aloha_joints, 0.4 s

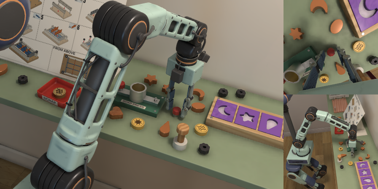R joints 5 25 -1 94 0 62 -1, 530 -53 964, -1 0 -100, -10 -100 0, 44. Torso joints 294. Camera -412 -400 1794, 70 36 -62, 51 -85 9
[0.096, 0.429, -0.012, 1.642, 0.004, 1.076, -0.009, 0.32, 0.294]

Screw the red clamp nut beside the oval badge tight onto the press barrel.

[0.096, 0.429, -0.012, 1.642, 0.004, 1.075, -0.009, 0.03, 0.294]
